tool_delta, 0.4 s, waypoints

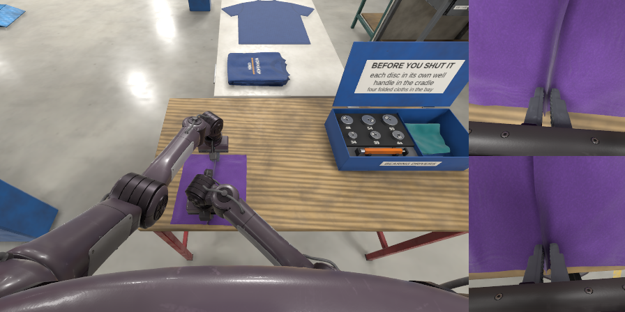R -89 735 244, 0 100 0, 100 0 0, 8. L -77 735 480, 0 100 1, -100 0 0, 9. Base. Head 0 56. Camera 748, 0 83 56, 100 0 0

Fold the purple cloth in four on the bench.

R500500503500500500495 L501501504500501500495 B500500500
